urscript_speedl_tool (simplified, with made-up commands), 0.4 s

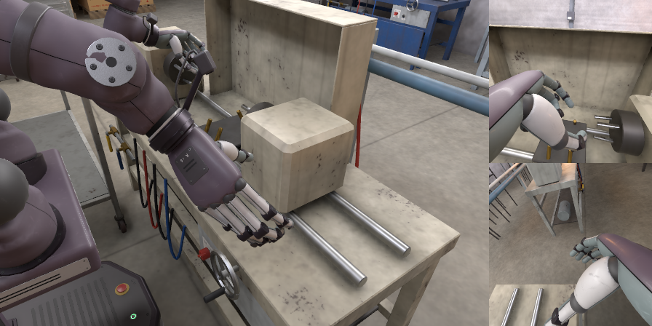R 27 329 405, 59 68 43, 36 25 -90, 114, tips 15 -24 137, 21 109 141, 4 109 141, -13 110 136, -28 111 118. L -135 361 1039, 65 74 -19, -49 21 -85, 28, tips 16 -11 140, 16 -72 139, 7 -35 78, -9 -32 69, -22 -32 62. Camera 1301, 0 57 82, 100 0 0

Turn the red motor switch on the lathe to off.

right: speedl(in_tool([0.000, 0.001, -0.001, 0.00, 0.00, 0.00]), a=5)
right: rq_move(0)
right: set_thumb([0.000, 0.000, 0.000])
right: set_index([0.000, 0.000, 0.000])
right: set_middle([0.000, 0.000, 0.000])
right: set_ring([0.000, 0.000, 0.000])
right: set_little([0.000, 0.000, 0.000])
left: speedl(in_tool([0.063, 0.165, 0.037, 0.50, -0.25, -0.38]), a=5)
left: rq_move(177)
left: set_thumb([-0.003, 0.013, 0.001])
left: set_index([-0.001, -0.015, 0.004])
left: set_middle([0.000, 0.000, 0.005])
left: set_ring([0.001, 0.000, 0.004])
left: set_little([0.000, 0.001, 0.003])
